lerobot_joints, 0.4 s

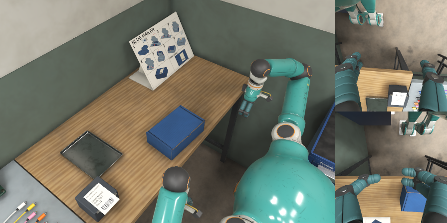R joints 104 107 -24 133 136 -111 -23, 285 -290 174, 2 0 -100, -2 100 0, 41, tips 0 -30 130, 12 28 131, -12 28 131. L joints 104 105 -23 133 138 -112 -20, 278 290 174, -1 0 -100, 0 100 0, 126, tips 0 75 145, 12 -74 147, -12 -74 146. Torso joints 341. Base. Camera 79 612 1053, 40 -57 -72, -82 -57 0
{"right_j1.pos": 104.0, "right_j2.pos": 106.7, "right_j3.pos": -24.1, "right_j4.pos": 132.8, "right_j5.pos": 135.8, "right_j6.pos": -110.7, "right_j7.pos": -23.3, "right_grip.pos": 32, "right_thumb_x.pos": 0.0, "right_thumb_y.pos": -29.6, "right_thumb_z.pos": 129.9, "right_index_x.pos": 11.5, "right_index_y.pos": 28.2, "right_index_z.pos": 130.7, "right_middle_x.pos": -11.5, "right_middle_y.pos": 27.8, "right_middle_z.pos": 130.6, "left_j1.pos": 104.1, "left_j2.pos": 105.4, "left_j3.pos": -23.1, "left_j4.pos": 133.1, "left_j5.pos": 137.7, "left_j6.pos": -111.6, "left_j7.pos": -20.1, "left_grip.pos": 100, "left_thumb_x.pos": 0.0, "left_thumb_y.pos": 75.4, "left_thumb_z.pos": 145.5, "left_index_x.pos": 11.5, "left_index_y.pos": -74.1, "left_index_z.pos": 146.7, "left_middle_x.pos": -11.5, "left_middle_y.pos": -73.7, "left_middle_z.pos": 146.5, "t1.pos": 341.3, "forward.pos": 0.0, "left.pos": 0.0, "turn_left.pos": 0.0}

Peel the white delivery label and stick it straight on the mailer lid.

{"right_j1.pos": 104.2, "right_j2.pos": 106.9, "right_j3.pos": -23.9, "right_j4.pos": 133.0, "right_j5.pos": 136.1, "right_j6.pos": -110.7, "right_j7.pos": -23.1, "right_grip.pos": 32, "right_thumb_x.pos": 0.0, "right_thumb_y.pos": -29.7, "right_thumb_z.pos": 130.0, "right_index_x.pos": 11.5, "right_index_y.pos": 28.4, "right_index_z.pos": 130.6, "right_middle_x.pos": -11.5, "right_middle_y.pos": 28.1, "right_middle_z.pos": 130.7, "left_j1.pos": 104.2, "left_j2.pos": 105.8, "left_j3.pos": -22.9, "left_j4.pos": 133.3, "left_j5.pos": 138.0, "left_j6.pos": -111.5, "left_j7.pos": -20.1, "left_grip.pos": 100, "left_thumb_x.pos": 0.0, "left_thumb_y.pos": 75.3, "left_thumb_z.pos": 145.5, "left_index_x.pos": 11.5, "left_index_y.pos": -73.2, "left_index_z.pos": 147.0, "left_middle_x.pos": -11.5, "left_middle_y.pos": -74.1, "left_middle_z.pos": 146.3, "t1.pos": 341.3, "forward.pos": -5.7, "left.pos": 1.9, "turn_left.pos": 0.9}
